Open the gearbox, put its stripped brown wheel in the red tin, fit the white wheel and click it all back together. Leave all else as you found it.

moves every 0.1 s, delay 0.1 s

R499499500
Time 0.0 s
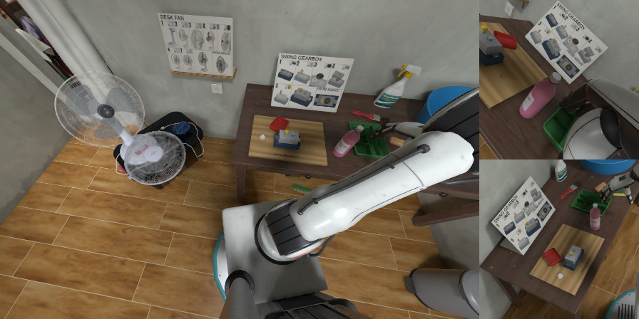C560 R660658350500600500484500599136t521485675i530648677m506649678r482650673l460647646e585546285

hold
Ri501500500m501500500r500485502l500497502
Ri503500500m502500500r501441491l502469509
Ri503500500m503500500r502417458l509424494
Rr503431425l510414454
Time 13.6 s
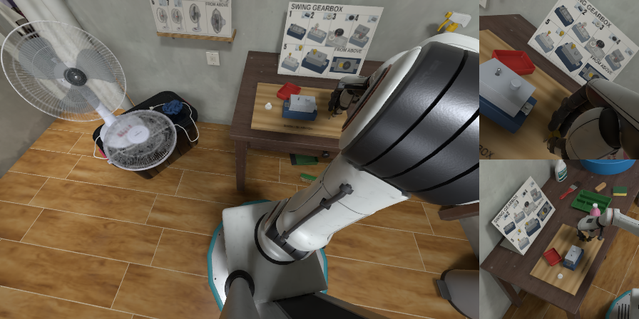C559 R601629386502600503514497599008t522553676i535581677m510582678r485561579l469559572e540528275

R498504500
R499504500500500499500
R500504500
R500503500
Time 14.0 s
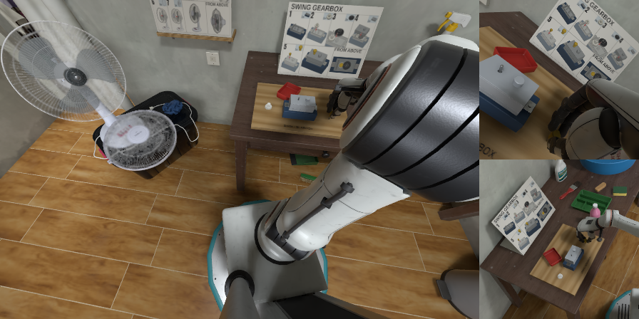C559 R600631386503600503514497599008t522553676i535581677m510582678r485561579l469559572e541528276

R499504500
R499504499
R500504499
R500504500
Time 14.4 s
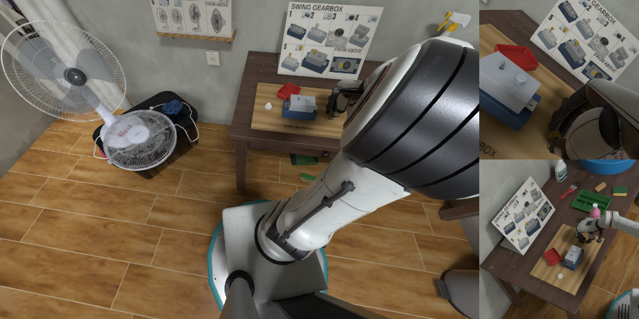C559 R600633386503600503514497599008t522553676i535581677m510582678r485561579l469559572e541528276

R500505500
R500506500
R500500500
hold
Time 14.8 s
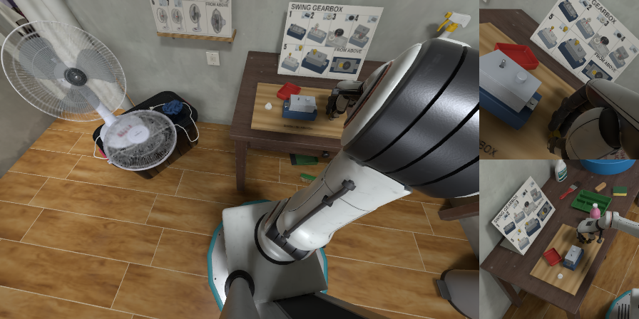C559 R600635386503600503514497599008t522553676i535581677m510582678r485561579l469559572e542528277

hold
hold
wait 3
R499501500
R499503500
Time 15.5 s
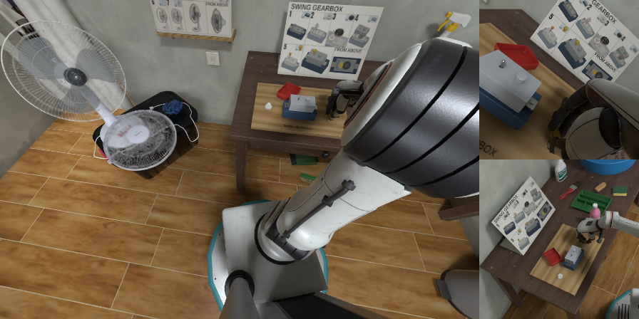C559 R600634386503600503514497599008t522553676i535581677m510582678r485561579l469559572e541528277

R500504500
R500504500
hold
hold
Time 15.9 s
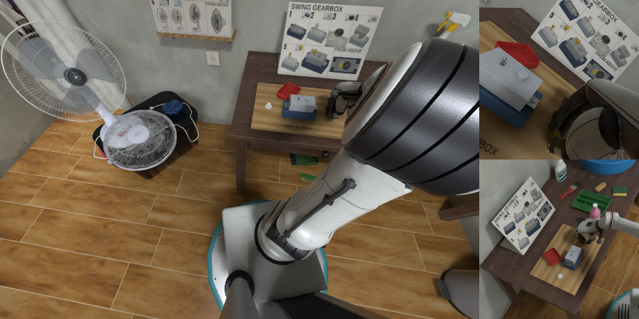C559 R600636386503600503514497599008t522553676i535581677m510582678r485561579l469559572e542528277

hold
Rt501519493i498492497m499489495
Rt500499500i500499500m500499500
Ri500501500m500501500
Rt500499500i500502500m500502500
R499499499t500499500i500502500m500502500
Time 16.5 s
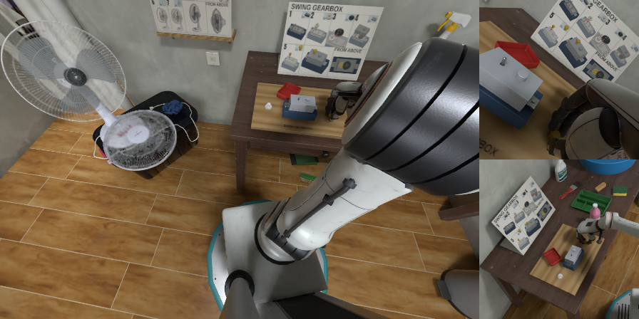C559 R600635386503600503514497599011t522550676i535582678m510583679r485561579l469559572e542528277

R499497499t500498500i500503500m500503500
R500491500t500492500i500509500m500509499r500498505l501498505
R500483500t499486500i499514500m499514499l500498505
R495471501500500501500t499483500i499517500m499516499r501496506l501497508
